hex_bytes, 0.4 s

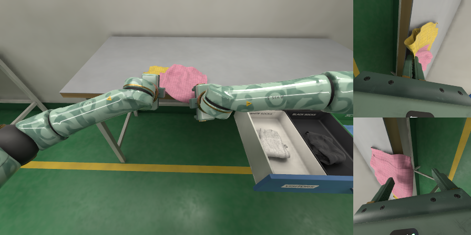R 76 378 413, -13 69 71, 9 73 -68, 95. L -74 347 455, 10 56 82, 7 -83 55, 3. Base. Head 0 48. Camera 517, 0 74 67, 100 0 0

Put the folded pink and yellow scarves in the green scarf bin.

75B70A91C8597C67D422B800800800800800800FFF800800800800800
